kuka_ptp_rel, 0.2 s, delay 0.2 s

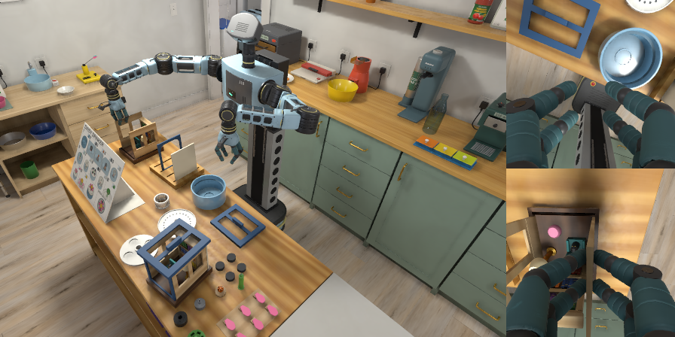R joints 94 47 -103 50 -79 87 -93, 573 -426 191, -5 4 -100, 8 -100 -4, 1, tips 19 -9 131, 19 9 131, -19 8 131, -19 -10 132. L joints 112 70 -101 117 -79 95 -18, 414 282 280, 0 0 -100, 43 -90 0, 28, tips 19 22 131, 19 -22 131, -19 -22 131, -19 22 131. Torso joints 721. Base. Camera 1092 1116 1100, -54 -55 -63, -73 68 4

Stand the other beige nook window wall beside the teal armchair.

R: PTP_REL {A1 -0.36, A2 -0.08, A3 0.01, A4 -0.08, A5 -0.01, A6 -0.34, A7 -0.01}
R: GRIP(0.0)
L: GRIP(28.4)
